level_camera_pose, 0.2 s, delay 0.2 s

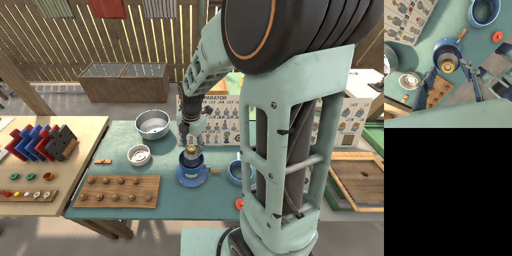R -2 548 405, 0 100 0, 78 0 -63, 70. Base. Camera 766, 0 73 69, 100 0 0
R499637351500600500578500437070 B500500500

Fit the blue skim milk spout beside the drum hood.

R499637351500600500578500437138
